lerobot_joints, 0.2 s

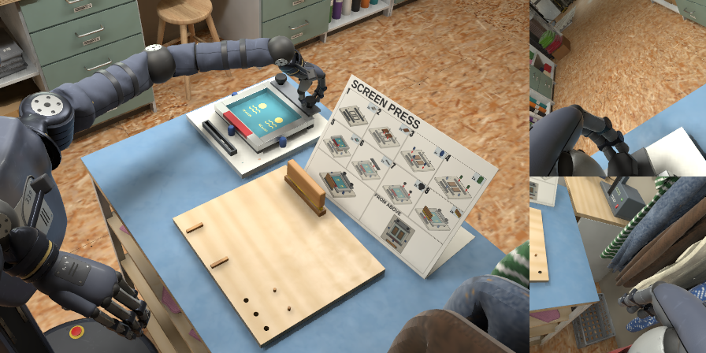R joints 121 59 -67 132 -80 105 -106, 362 -201 1199, 0 0 -100, 100 0 0, 96, tips 15 -12 123, 21 106 124, 4 106 125, -13 107 122, -28 104 102. L joints 73 65 -64 57 56 -65 41, 602 660 950, 0 -1 -100, -68 -73 0, 28, tips 15 -24 124, 24 -67 125, 6 -68 125, -10 -43 56, -22 -42 51. Torso joints 663. Base. Camera 659 -585 1933, -10 68 -72, 99 15 0
{"right_j1.pos": 121.1, "right_j2.pos": 58.6, "right_j3.pos": -67.4, "right_j4.pos": 131.9, "right_j5.pos": -80.4, "right_j6.pos": 105.1, "right_j7.pos": -106.0, "right_grip.pos": 100, "right_thumb_x.pos": 14.9, "right_thumb_y.pos": -12.1, "right_thumb_z.pos": 123.1, "right_index_x.pos": 21.1, "right_index_y.pos": 105.7, "right_index_z.pos": 124.2, "right_middle_x.pos": 3.9, "right_middle_y.pos": 106.3, "right_middle_z.pos": 125.3, "right_ring_x.pos": -12.5, "right_ring_y.pos": 106.7, "right_ring_z.pos": 121.6, "right_little_x.pos": -28.1, "right_little_y.pos": 104.4, "right_little_z.pos": 102.2, "left_j1.pos": 72.8, "left_j2.pos": 65.4, "left_j3.pos": -64.3, "left_j4.pos": 56.6, "left_j5.pos": 55.8, "left_j6.pos": -65.0, "left_j7.pos": 40.8, "left_grip.pos": 30, "left_thumb_x.pos": 14.8, "left_thumb_y.pos": -24.0, "left_thumb_z.pos": 123.8, "left_index_x.pos": 23.7, "left_index_y.pos": -67.0, "left_index_z.pos": 125.3, "left_middle_x.pos": 5.8, "left_middle_y.pos": -67.9, "left_middle_z.pos": 124.6, "left_ring_x.pos": -9.9, "left_ring_y.pos": -42.8, "left_ring_z.pos": 55.7, "left_little_x.pos": -21.8, "left_little_y.pos": -41.6, "left_little_z.pos": 50.8, "t1.pos": 662.6, "forward.pos": 0.0, "left.pos": 0.0, "turn_left.pos": 0.0}

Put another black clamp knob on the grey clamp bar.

{"right_j1.pos": 121.0, "right_j2.pos": 58.6, "right_j3.pos": -67.4, "right_j4.pos": 131.9, "right_j5.pos": -80.4, "right_j6.pos": 105.1, "right_j7.pos": -106.0, "right_grip.pos": 100, "right_thumb_x.pos": 14.9, "right_thumb_y.pos": -12.0, "right_thumb_z.pos": 123.1, "right_index_x.pos": 21.1, "right_index_y.pos": 105.6, "right_index_z.pos": 124.3, "right_middle_x.pos": 3.9, "right_middle_y.pos": 106.3, "right_middle_z.pos": 125.3, "right_ring_x.pos": -12.6, "right_ring_y.pos": 106.7, "right_ring_z.pos": 121.6, "right_little_x.pos": -28.2, "right_little_y.pos": 104.3, "right_little_z.pos": 102.2, "left_j1.pos": 72.7, "left_j2.pos": 65.3, "left_j3.pos": -64.3, "left_j4.pos": 56.4, "left_j5.pos": 55.9, "left_j6.pos": -64.8, "left_j7.pos": 40.7, "left_grip.pos": 14, "left_thumb_x.pos": 16.8, "left_thumb_y.pos": -40.0, "left_thumb_z.pos": 120.9, "left_index_x.pos": 22.5, "left_index_y.pos": -59.8, "left_index_z.pos": 123.6, "left_middle_x.pos": 5.8, "left_middle_y.pos": -60.9, "left_middle_z.pos": 122.6, "left_ring_x.pos": -10.2, "left_ring_y.pos": -42.5, "left_ring_z.pos": 56.0, "left_little_x.pos": -21.1, "left_little_y.pos": -40.8, "left_little_z.pos": 51.5, "t1.pos": 662.6, "forward.pos": 0.0, "left.pos": 0.0, "turn_left.pos": 0.0}
